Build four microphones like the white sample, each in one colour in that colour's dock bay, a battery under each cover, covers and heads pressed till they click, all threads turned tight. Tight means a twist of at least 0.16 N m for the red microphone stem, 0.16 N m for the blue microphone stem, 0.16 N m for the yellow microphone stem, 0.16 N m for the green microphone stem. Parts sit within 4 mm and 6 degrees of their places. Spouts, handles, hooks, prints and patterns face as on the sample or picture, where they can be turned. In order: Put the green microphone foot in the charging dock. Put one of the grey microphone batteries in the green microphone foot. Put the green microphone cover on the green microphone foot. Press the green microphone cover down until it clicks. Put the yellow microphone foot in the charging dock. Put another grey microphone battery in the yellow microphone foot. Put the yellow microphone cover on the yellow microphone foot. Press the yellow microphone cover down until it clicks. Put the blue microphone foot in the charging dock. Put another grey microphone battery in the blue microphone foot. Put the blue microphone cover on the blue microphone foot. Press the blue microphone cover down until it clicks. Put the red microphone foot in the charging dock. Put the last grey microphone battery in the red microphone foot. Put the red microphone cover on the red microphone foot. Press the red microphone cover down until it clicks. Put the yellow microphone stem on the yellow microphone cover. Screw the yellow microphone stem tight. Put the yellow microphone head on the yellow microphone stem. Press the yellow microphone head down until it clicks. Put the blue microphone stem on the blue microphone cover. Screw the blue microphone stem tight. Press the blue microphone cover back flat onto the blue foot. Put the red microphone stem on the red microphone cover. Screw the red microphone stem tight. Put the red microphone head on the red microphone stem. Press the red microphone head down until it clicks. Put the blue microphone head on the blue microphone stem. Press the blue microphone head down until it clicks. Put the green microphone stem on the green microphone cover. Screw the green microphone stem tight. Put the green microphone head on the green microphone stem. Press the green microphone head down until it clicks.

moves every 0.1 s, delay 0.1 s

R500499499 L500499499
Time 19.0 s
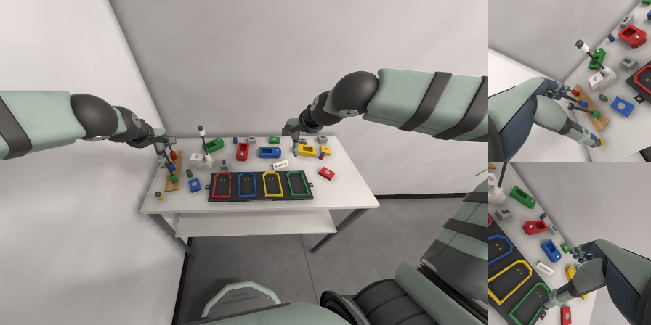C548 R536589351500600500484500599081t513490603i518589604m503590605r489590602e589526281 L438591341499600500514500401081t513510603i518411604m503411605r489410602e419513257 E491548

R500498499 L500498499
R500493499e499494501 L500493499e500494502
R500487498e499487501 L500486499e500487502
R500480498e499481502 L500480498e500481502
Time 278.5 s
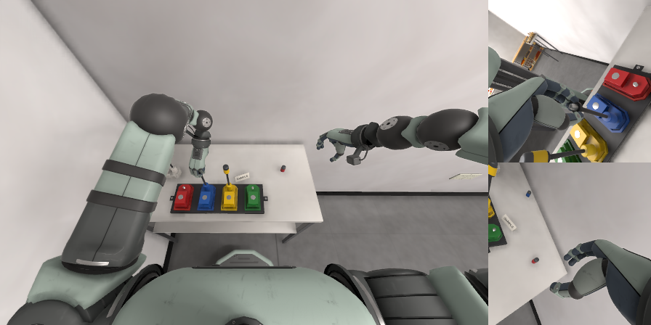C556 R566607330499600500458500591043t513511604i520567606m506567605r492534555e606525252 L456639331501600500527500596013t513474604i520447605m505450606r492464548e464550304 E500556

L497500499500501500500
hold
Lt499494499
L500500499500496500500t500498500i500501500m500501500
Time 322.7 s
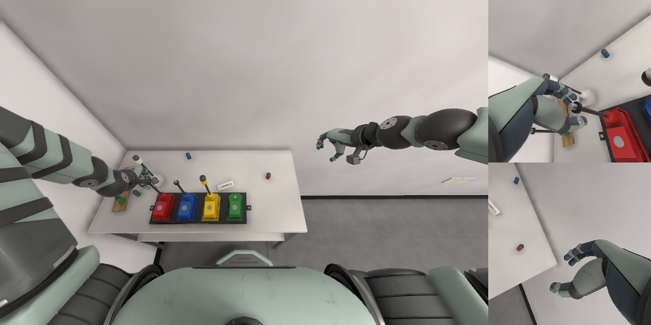C556 R566607331500600500458500591043t513511604i520567606m506567605r492534555e606525253 L408638319500600499546499411031t513483605i520439606m505439605r492466555e417522282 E500556

L500500499500457500500e535509522
L499500499500451501500e528511518
L498499499500446501500
L498499499501442501500e519515516
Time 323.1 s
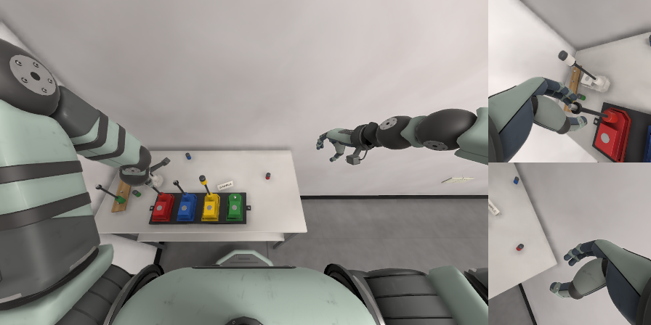C556 R566607330499600500458500591043t513511604i520567606m506567605r492534555e606525253 L408638319500600498589499455031t513483605i520439606m505439605r492466555e432524291 E500556

L499499499501439501500
L499500498501439500500
L499500498500439500500
L499500498500439500500
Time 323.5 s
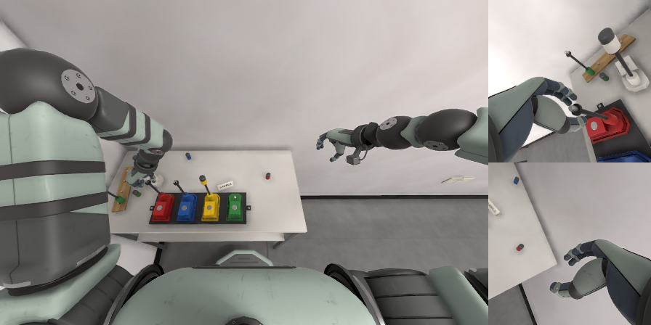C556 R566607330499600500458500591043t513511604i520567606m506567605r492534555e606525253 L407638319500600499592500538031t513483605i520439606m505439605r492466555e437531297 E500556

L500500498500439500500
L500500498500439500500
L500500499500440499500
L499499499500440499500
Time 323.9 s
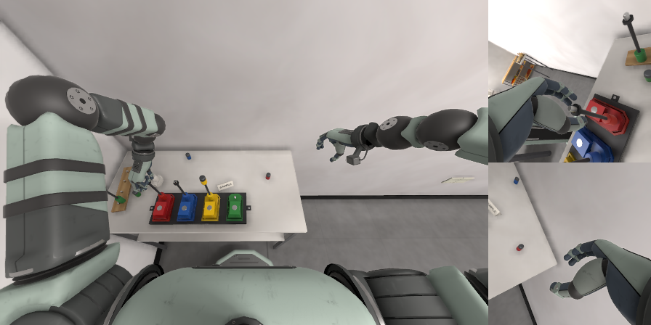C556 R566607330499600500458500591043t513511604i520567606m506567605r492534555e606525252 L408638319500600499530501596031t513483605i520439606m505439605r492466555e428540300 E500556

L499499499500440500500
L499500498500439500500
L499500498500446500500
L499499498500457500500
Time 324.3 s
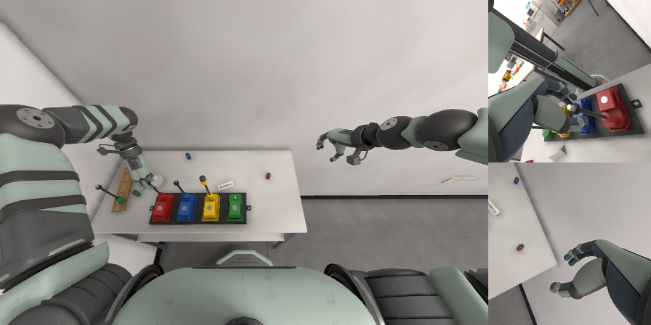C556 R566607330499600500458500591043t513511604i520567606m506567605r492534555e606525252 L408638320500600500447500585031t513483605i520439606m505439605r492466555e409549296 E500556

L500498498500473500500
L501499499500488500500
hold
hold
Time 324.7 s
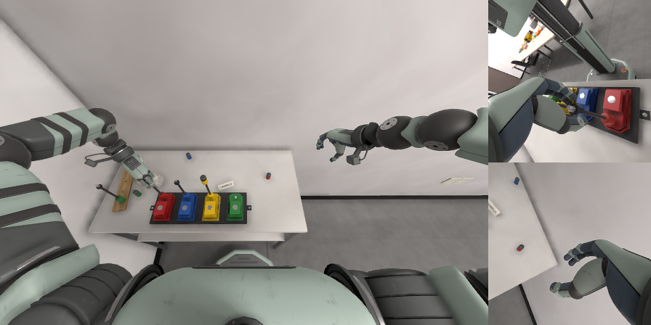C556 R566607330500600500458500591043t513511604i520567606m506567605r492534555e607525253 L408638320500600500422500563031t513483605i520439606m505439605r492466555e395554287 E500556

L501499499
hold
hold
hold
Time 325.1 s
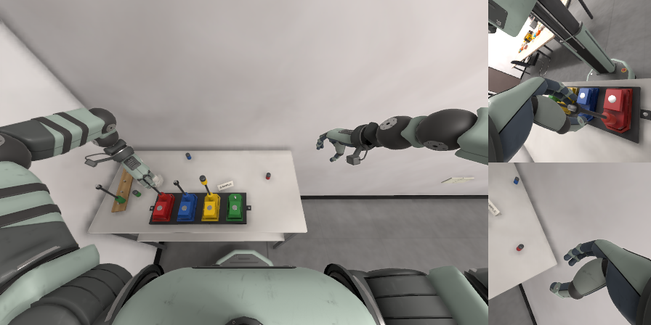C556 R566607330500600500458500591043t513511604i520567606m506567605r492534555e606525252 L408638320500600500422500563031t513483605i520439606m505439605r492466555e395554287 E500556

L501499498
hold
hold
hold
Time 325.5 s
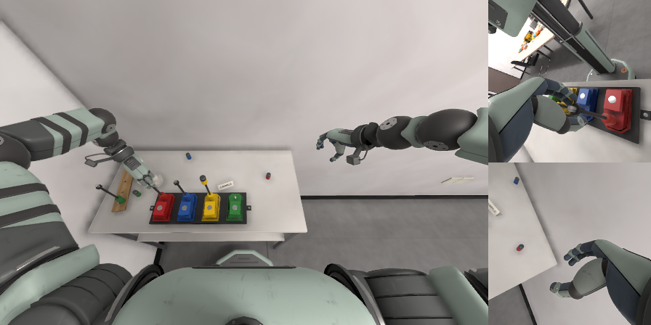C556 R566607330500600500458500591043t513511604i520567606m506567605r492534555e606525253 L408638320500600500423500563031t513483605i520439606m505439605r492466555e395554287 E500556

Lt500497500i500503500m500502500
Lt500494500i500506500m500505500
hold
Lt500495500i500506500m500505500
Lt500495500i499506500m500505500
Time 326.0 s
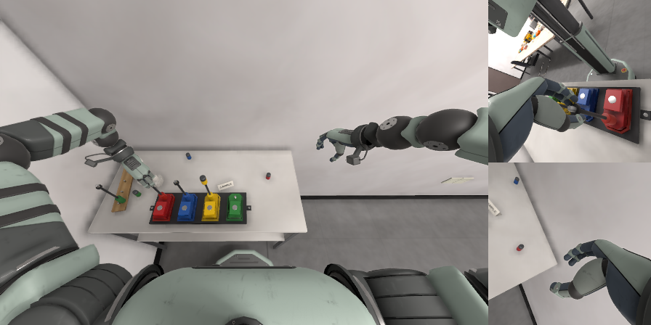C556 R566607330500600500458500591043t513511604i520567606m506567605r492534555e606525253 L408638320500600500423500563021t513478605i520445606m505443605r492466555e395554287 E500556

Lt500496500i500506500m500505500
Lt500495500i500506500m500505500
Lt500498499i500502499m500501499
Lt500493498i499503499m500502499r500500499
Lt500492497i499503498m500503498r500500497
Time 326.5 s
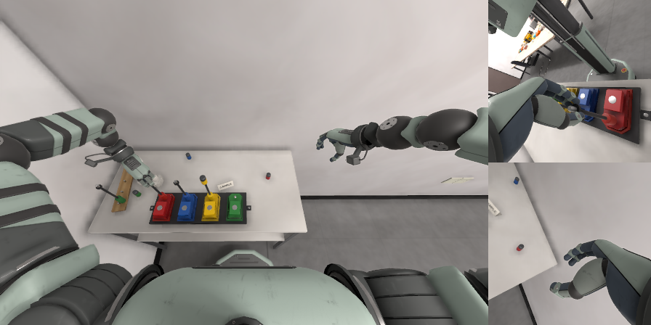C556 R566607330500600500458500591043t513511604i520567606m506567605r492534555e606525253 L408638320500600500423500563014t513475605i521450606m505447606r492466555e395553287 E500556

L500500499500503500500t500491498i499505499m500504499
L500499499500514500500t500492498
L501499500500527500500t500493498r500500498
L501499500500542500500r500500498
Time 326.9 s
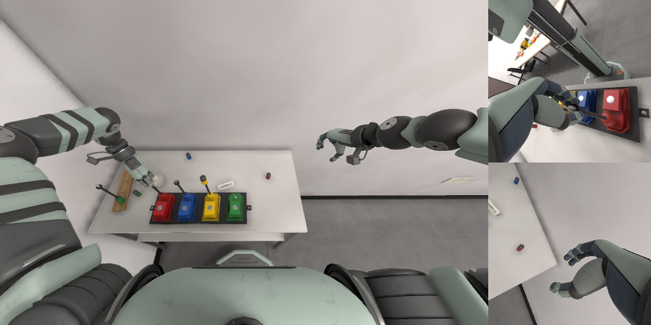C556 R566607330500600500458500591043t513511604i520567606m506567605r492534555e607525253 L408638320500600500431501573013t513474604i520450606m505447606r492466553e398553289 E500556

L501500500500553500500
L501499500500557500500r500500498
L501499500500558500500
L501500499500558500500
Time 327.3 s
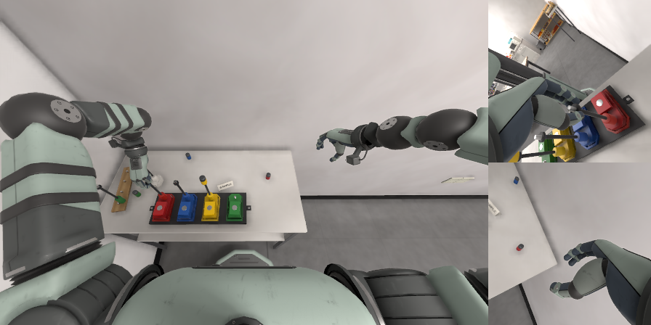C556 R566607330500600500458500591043t513511604i520567606m506567605r492534555e606525252 L408638320500600499498501600013t513474604i520450606m505447606r492466550e418547300 E500556

L500500499500558500500i499505498m500504498r500499499
L501499499500558500500
L501499499500558500500
L501500499500558500500
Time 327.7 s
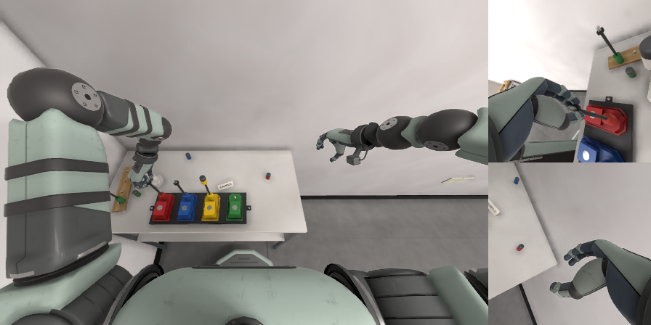C556 R566607330500600500458500591043t513511604i520567606m506567605r492534555e606525252 L408638320499600498573501569013t514474604i520450606m505448605r492465549e432538300 E500556

L500500498500557499500
L500499498500557499500
L500500498501557500500
L500500498501558500500
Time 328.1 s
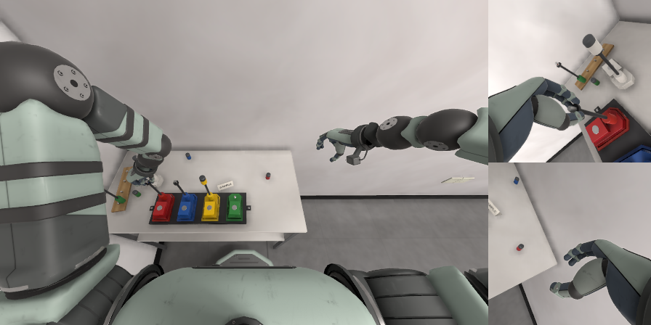C556 R566607330499600500458500591043t513511604i520567606m506567605r492534555e606525252 L408638320499600498600500493013t514474604i520450606m505448605r492465549e437529295 E500556

L500500498500556499500e472488484
L499500499500550499500e471489483
L499500499500544499500e474492484
L499500499500541500500e472495484
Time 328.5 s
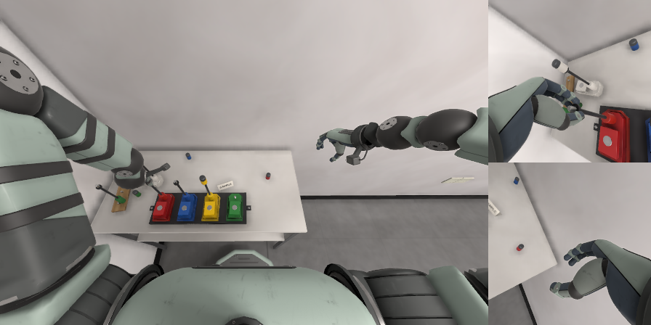C556 R566607330499600500458500591043t513511604i520567606m506567605r492534555e606525253 L409638320500600499568499427013t514474604i520450606m505447605r492465549e430523289 E500556

L500500499501540500500e468500485
L499499499501539499500e461504483
L498499499500541499500
L498500499500547499500
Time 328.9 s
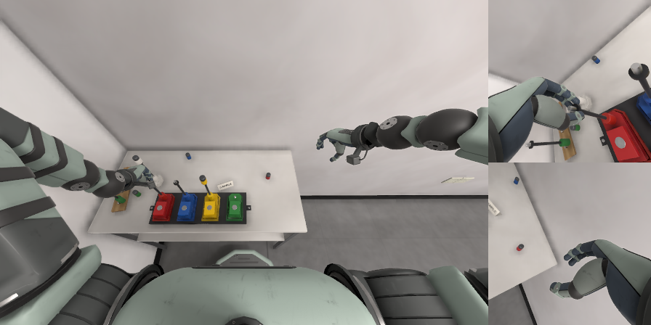C556 R566607330499600500458500591043t513511604i520567606m506567605r492534555e606525253 L410638320500600499519499402013t514474604i520450606m505447605r492465549e417522282 E500556

L499500499501553500500
L499499499501557500500
L500499499501558500500
L500500499500558500500
